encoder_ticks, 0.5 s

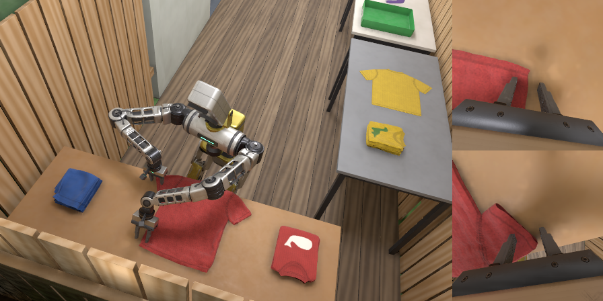R joints 92 52 -97 131 -93 85 -112, 322 -167 798, -1 0 -100, 19 -98 0, 48. L joints 97 -5 -115 58 -100 65 -100, 609 -24 800, 49 10 -87, 19 -98 0, 43. Torso joints 278. Base. Camera 1054 569 2322, -57 -28 -78, -52 85 7
3089,2638,939,3537,989,3013,774,48,3154,1994,736,2705,907,2783,915,43,278,0,0,2048

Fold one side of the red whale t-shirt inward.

3087,2637,938,3536,986,3012,774,48,3148,1990,734,2694,906,2779,911,43,278,0,0,2048
